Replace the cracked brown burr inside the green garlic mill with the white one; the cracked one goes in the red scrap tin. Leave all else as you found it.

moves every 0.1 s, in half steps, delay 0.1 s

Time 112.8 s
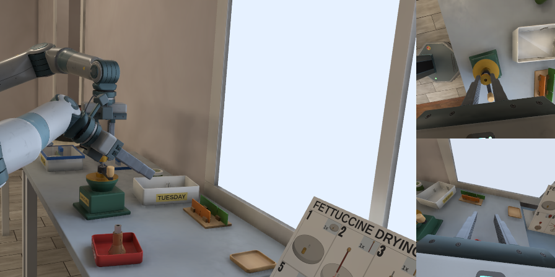C511 R464582533568557546556500417050e408551418 L423591593500600500590500544029e357519648

hold
hold
R496496504 L496498504
R496496506 L496498506
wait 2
R498498502
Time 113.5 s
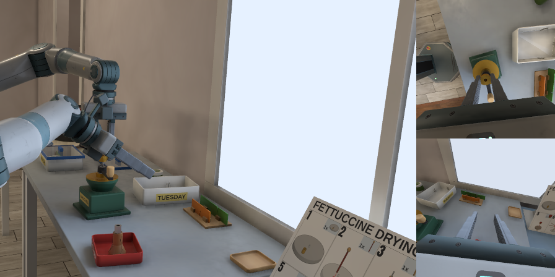C511 R464581534568557546556500417050e409550419 L423591594500600500590500544029e357520648

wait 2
L498500502
L498504500
L498508500
L498512500
L498512502
L496512502
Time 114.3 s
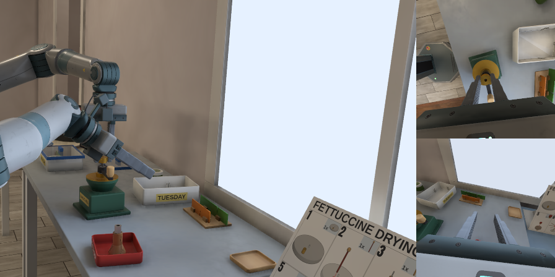C511 R464582534568557546556500417050e409551419 L423592593500600500590500544029e357520648

L496510502
L496506502
L496498502
hold
hold
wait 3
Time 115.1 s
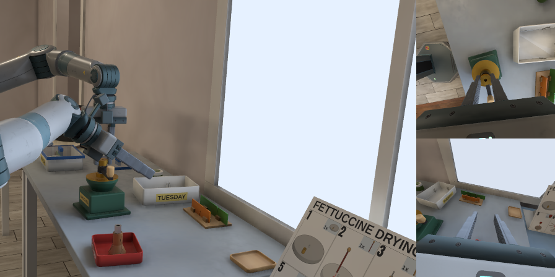C511 R464582534568557546556500417050e409551419 L423594593500600500590500544029e357521649

L496500502
L496500502500506500500
L496502502500546500500
L496502502500590500500
L496502502500624500500
L496502502500636500500
L496502502500640500500
